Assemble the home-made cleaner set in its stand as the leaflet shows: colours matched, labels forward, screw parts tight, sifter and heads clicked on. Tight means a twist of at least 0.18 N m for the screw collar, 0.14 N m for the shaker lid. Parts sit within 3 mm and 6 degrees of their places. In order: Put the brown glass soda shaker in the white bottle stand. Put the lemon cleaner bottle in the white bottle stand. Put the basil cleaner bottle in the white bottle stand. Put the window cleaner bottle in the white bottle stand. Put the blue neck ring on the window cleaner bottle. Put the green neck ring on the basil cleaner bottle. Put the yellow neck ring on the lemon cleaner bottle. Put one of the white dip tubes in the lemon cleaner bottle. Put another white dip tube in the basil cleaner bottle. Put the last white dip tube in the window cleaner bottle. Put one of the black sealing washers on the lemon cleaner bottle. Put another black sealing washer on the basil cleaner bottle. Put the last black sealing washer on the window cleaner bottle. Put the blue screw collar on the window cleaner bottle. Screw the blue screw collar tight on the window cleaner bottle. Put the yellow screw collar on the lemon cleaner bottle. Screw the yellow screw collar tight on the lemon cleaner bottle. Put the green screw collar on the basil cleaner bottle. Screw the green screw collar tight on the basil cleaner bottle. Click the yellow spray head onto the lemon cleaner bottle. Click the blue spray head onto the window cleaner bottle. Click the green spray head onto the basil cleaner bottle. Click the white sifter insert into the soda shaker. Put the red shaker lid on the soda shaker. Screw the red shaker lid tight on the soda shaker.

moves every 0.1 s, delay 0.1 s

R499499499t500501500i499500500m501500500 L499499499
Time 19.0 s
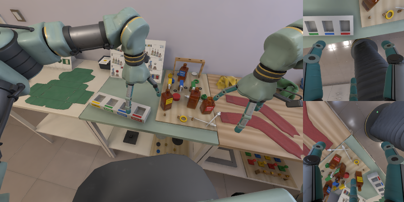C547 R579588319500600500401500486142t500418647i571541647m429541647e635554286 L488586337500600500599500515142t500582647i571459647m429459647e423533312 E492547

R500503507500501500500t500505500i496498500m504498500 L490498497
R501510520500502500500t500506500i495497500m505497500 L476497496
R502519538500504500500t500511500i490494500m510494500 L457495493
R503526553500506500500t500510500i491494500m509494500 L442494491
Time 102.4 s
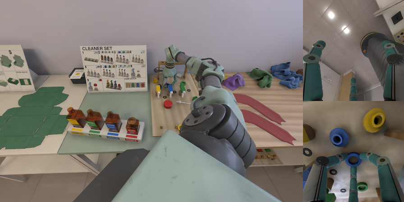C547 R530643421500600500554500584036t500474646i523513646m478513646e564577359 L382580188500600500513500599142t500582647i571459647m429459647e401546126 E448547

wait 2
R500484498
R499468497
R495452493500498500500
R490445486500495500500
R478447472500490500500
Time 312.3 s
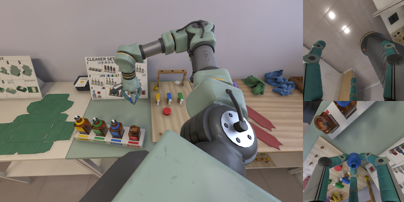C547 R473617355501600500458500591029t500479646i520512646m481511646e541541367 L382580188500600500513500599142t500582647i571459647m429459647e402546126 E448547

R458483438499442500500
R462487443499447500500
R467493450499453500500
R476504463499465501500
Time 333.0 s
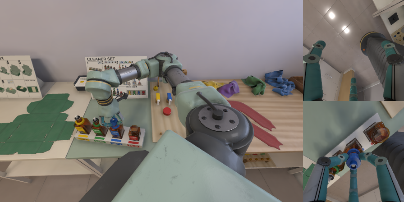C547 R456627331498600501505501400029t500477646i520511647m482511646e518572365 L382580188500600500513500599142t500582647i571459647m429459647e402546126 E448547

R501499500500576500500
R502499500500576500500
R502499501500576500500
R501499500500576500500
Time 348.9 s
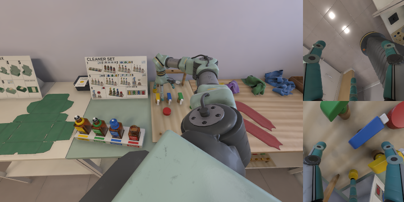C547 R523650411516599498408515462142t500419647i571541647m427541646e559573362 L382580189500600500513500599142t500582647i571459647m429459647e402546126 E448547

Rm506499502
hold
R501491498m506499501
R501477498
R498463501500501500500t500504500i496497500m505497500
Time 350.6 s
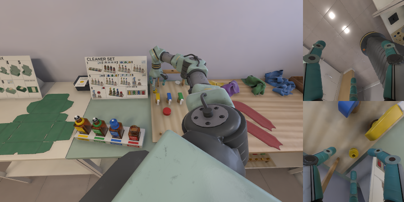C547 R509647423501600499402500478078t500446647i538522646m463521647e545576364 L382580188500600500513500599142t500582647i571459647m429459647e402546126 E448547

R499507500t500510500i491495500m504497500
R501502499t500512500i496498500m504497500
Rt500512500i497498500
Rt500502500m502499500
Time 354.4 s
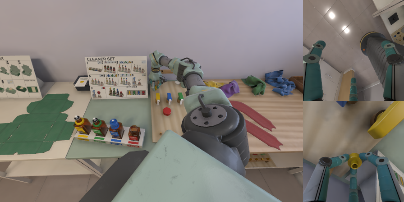C547 R508647424500600500402500479029t500480646i521512646m480511646e545576364 L382580188500600500513500599142t500582647i571459647m429459647e402546126 E448547

R500430498
R497431496499496500500
R493432492500489500500
R483440483500472500500m516493493
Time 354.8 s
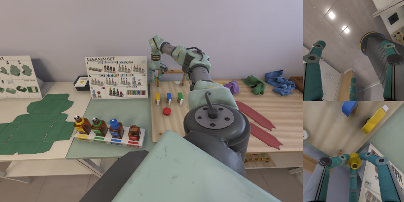C547 R507626423500600500403500475029t500480646i521512646m480511646e549566366 L382580188500600500513500599142t500582647i571459647m429459647e402546126 E448547

R472450473500456500500
R462465465500442499500
R457477461499435499500
R455487458499431499500
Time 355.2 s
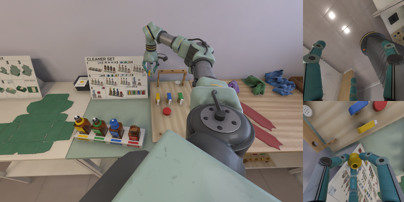C547 R497613414500600501430501429029t500480646i522512646m480511646e549560366 L382580188500600500513500599142t500582647i571459647m429459647e402546126 E448547

R454491458499430500500
R455493458499429500500
R454493458500429501500
R455494458500430500500
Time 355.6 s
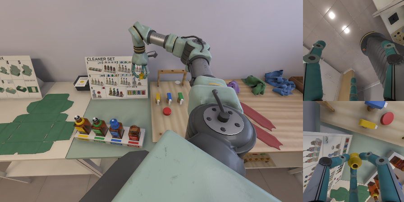C547 R482610401501600500500500400029t500480646i522512646m480511646e544558367 L382580188500600500513500599142t500582647i571459647m429459647e402546126 E448547

R454494458500430500500
R455496458499430500500
R454496459499429500500t500510496i483492492m516493493
R455498458499429500500
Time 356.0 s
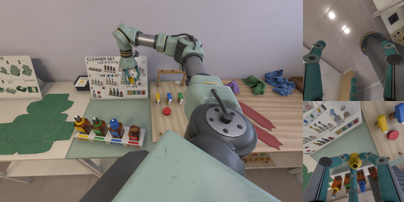C547 R468609388501600500570500429029t500480646i522512646m480511646e535555368 L382580188500600500513500599142t500582647i571459647m429459647e402546126 E448547

R455499458500429501500
R455500458500430501500
R455500459500430501500
R455501459500430500500
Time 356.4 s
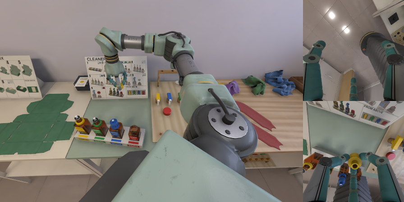C547 R453609375500600501600500498029t500480646i521512646m480511646e523553367 L382580188500600500513500599142t500582647i571459647m429459647e402546126 E448547

R455502459500429500500
R455504459499429500500
R455505459499429500500
R455506459500430500500
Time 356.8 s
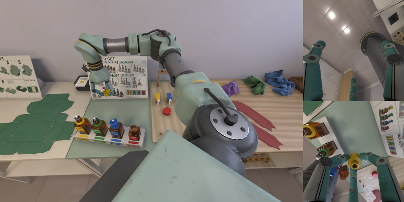C547 R438611362500600500572500569029t500480646i521512646m480511646e509550365 L382580188500600500513500599142t500582647i571459647m429459647e402546126 E448547

R455507459500430501500
R455506459500430501500
R456506460500430501500
R458506461500433500500e452500476
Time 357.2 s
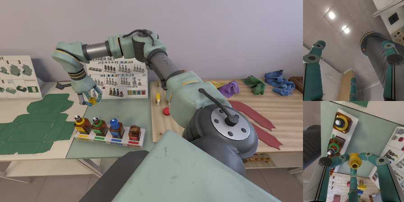C547 R424613349500600500503500600029t500480646i521512646m480511646e494548359 L382580188500600500513500599142t500582647i571459647m429459647e402546126 E448547

R461506464500438500500
R467508469500447500500i483492492m516494493
R474510476499457501500
R484512484499471501500
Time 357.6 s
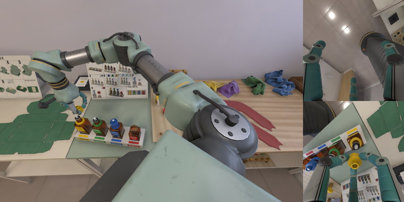C547 R412616338500600500444500583029t500480646i521512646m480512646e481548352 L382580188500600500513500599142t500582647i571459647m429459647e403546126 E448547

R492512491500484501500
R498508497
R500504499
hold
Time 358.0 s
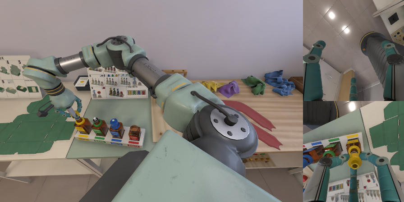C547 R410619336500600500433500574029t500480646i521512646m480512646e479550350 L382580188500600500513500599142t500582647i571459647m429459647e403546126 E448547

R501500500500500500500
R502499500
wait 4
R503499501
hold
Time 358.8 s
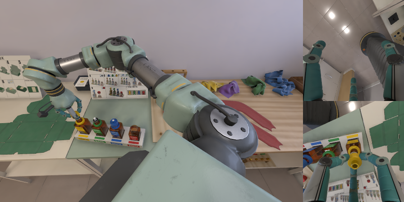C547 R410619336500600500433500574029t500480646i521512646m480512646e479550350 L382580188500600500513500599142t500582647i571459647m429459647e403546126 E448547

hold
hold
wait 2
R502501500501500500500
R502504499502500500500
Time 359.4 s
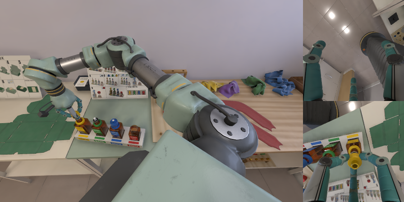C547 R410620336500600500433500574029t500480646i521512646m480512646e479550350 L382580188500600500513500599142t500582647i571459647m429459647e403546126 E448547

R502506499
R502507499502500500500
R502506500
R502506500
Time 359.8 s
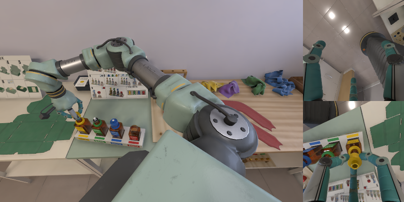C547 R410622336500600502433498574029t500480646i521512646m480512646e478551350 L382580188500600500513500599142t500582647i571459647m429459647e403546126 E448547

R502506500t500509497i482493492m517495493
R502506500
R502507500
R502499500
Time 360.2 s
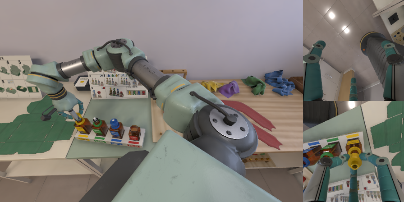C547 R410624336500600503433498574029t500481646i521513646m480512647e478552350 L382580189500600500513500599142t500582647i571459647m429459647e402546126 E448547

hold
hold
hold
hold
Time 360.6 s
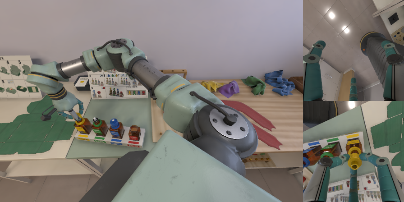C547 R410623336500600503433498574029t500481646i521513646m480512647e478552350 L382580189501600500513500599142t500582647i571459647m429459647e402546126 E448547

hold
hold
R501501501t500506497i486493494m515495493
R501503501t500504498i488495495m513497495
R501506500i487494495m514496494
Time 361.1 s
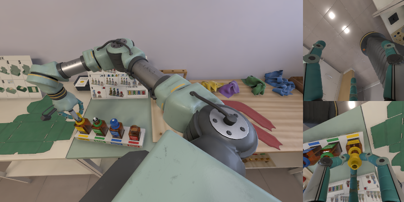C547 R410623336500600503433498574029t500480646i521513646m480512647e478552350 L382580189500600500513500599142t500582647i571459647m429459647e402546126 E448547

R502508500t500506497i485493493m516495493
R502498500t500508497i484493493m517494492
Rm518494492
Ri485493494
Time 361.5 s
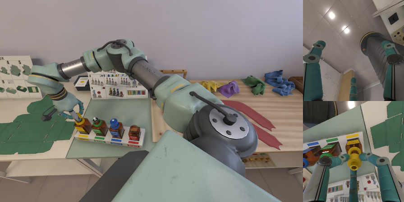C547 R410624336499600503433498574029t500480646i520513645m480512647e478552350 L382580189500600500513500599142t500582647i571459647m429459647e402546126 E448547

hold
hold
R502499500
Rt500505498i488495496m514496494
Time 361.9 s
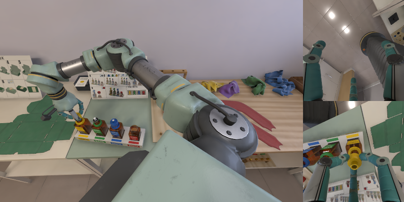C547 R410623336500600503433498574029t500480646i521513645m480512646e478552350 L382580188500600500513500599142t500582647i571459647m429459647e403546126 E448547

R501501500
R501502500i487494495
Ri486494494
R502503500t500506497i484493493m516495493
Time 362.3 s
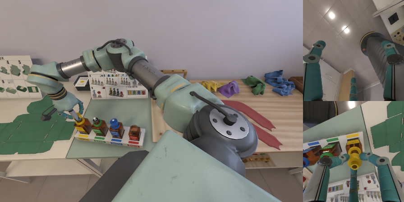C547 R410624336500600503433498574030t500480646i521513646m480512646e478552350 L382580189500600500513500599142t500582647i571459647m429459647e402546126 E448547

Rt500508497i483493493m517494492
R502502500m518494491
R502501500
R502500500t500508497m518494492
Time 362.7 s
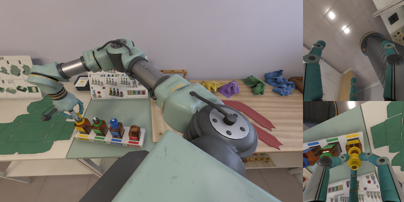C547 R410624336500600503433498574029t500480646i521513645m480512646e478552350 L382580189500600500513500599142t500582647i571459647m429459647e402546126 E448547

hold
R502499499
R501499500
hold
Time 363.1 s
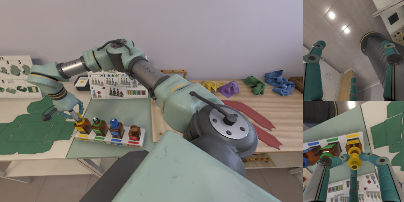C547 R410624336500600503433498574029t500480646i521513645m480512646e478552350 L382580189500600500513500599142t500582647i571459647m429459647e402546126 E448547

R501499501
Rt500505498i486495495m515495493
R502500502t500504499i488495496m514496495
R502501501
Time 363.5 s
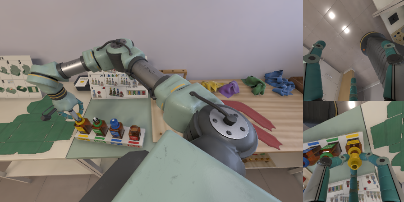C547 R410624336500600503433498574029t500480646i521513646m480512646e478552350 L382580189500600500513500599142t500582647i571459647m429459647e402546126 E448547

R502502501i486494494
Rt500506498i484494494m514495494
R502502501t500508497i483494493m516494492
R502502501
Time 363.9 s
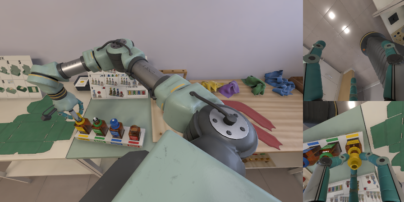C547 R410624336500600503433498574030t500480647i522512646m481512646e478552350 L382580189500600500513500599142t500582647i571459647m429459647e402546126 E448547

R502501500t500505498i486496495m513496494
R502501500i487496495
R502502499i486496495
R502504500i485495494
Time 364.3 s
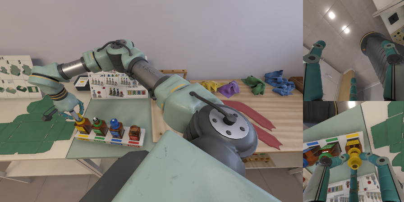C547 R410625336500600503433498574030t500480646i522513646m481512646e478553350 L382580188500600500513500599142t500582647i571459647m429459647e403546126 E448547

R502506500m513495494
R502506501t500506498i484494494m515494494
R502506501499500499500t500508497i483494493m516494493
R502506501i482494493m517493493
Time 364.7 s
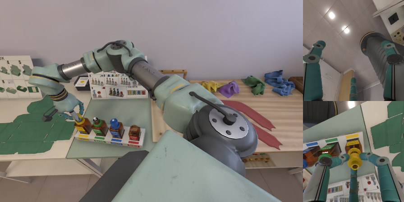C547 R410625336499600503433498574029t500480646i522513646m481512646e478553350 L382580189500600500513500599142t500582647i571459647m429459647e402546127 E448547

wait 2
R503504501
hold
R501499501500500500500
hold
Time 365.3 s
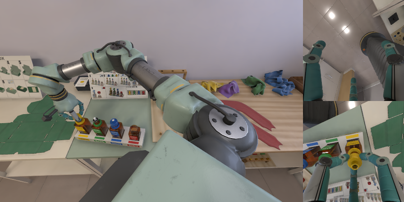C547 R409625336500600502433499574029t500480646i522513646m481512646e477553350 L382580189500600500513500599142t500582647i571459647m429459647e402546127 E448547

hold
hold
hold
R502501500500523500500
